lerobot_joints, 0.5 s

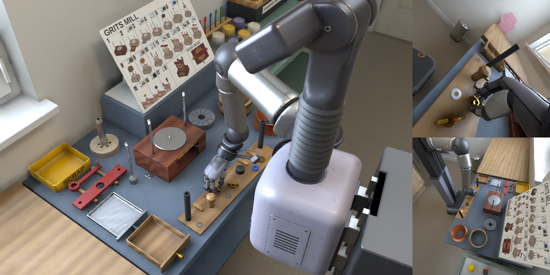R joints 106 27 -19 104 -97 48 -1, 338 -267 780, 0 0 -100, 39 92 0, 10, tips 13 26 105, 20 48 105, 5 49 105, -9 34 55. Torso joints 828. Base. Camera -7 499 1795, 32 -65 -69, -90 -44 -1
{"j1.pos": 106.4, "j2.pos": 27.2, "j3.pos": -19.0, "j4.pos": 103.9, "j5.pos": -97.4, "j6.pos": 47.9, "j7.pos": -0.8, "grip.pos": 12, "thumb_x.pos": 12.7, "thumb_y.pos": 26.2, "thumb_z.pos": 104.6, "index_x.pos": 20.2, "index_y.pos": 48.3, "index_z.pos": 105.5, "middle_x.pos": 5.2, "middle_y.pos": 49.4, "middle_z.pos": 105.5, "ring_x.pos": -8.6, "ring_y.pos": 34.3, "ring_z.pos": 55.4, "t1.pos": 828.0, "forward.pos": 0.0, "left.pos": 0.0, "turn_left.pos": 0.0}

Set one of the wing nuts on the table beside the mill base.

{"j1.pos": 110.1, "j2.pos": 26.2, "j3.pos": -21.1, "j4.pos": 106.7, "j5.pos": -98.2, "j6.pos": 48.4, "j7.pos": 0.0, "grip.pos": 0, "thumb_x.pos": 13.6, "thumb_y.pos": 37.8, "thumb_z.pos": 101.3, "index_x.pos": 19.0, "index_y.pos": 43.4, "index_z.pos": 103.5, "middle_x.pos": 4.9, "middle_y.pos": 43.9, "middle_z.pos": 102.8, "ring_x.pos": -8.6, "ring_y.pos": 34.3, "ring_z.pos": 51.8, "t1.pos": 828.0, "forward.pos": 0.0, "left.pos": 0.0, "turn_left.pos": 0.0}
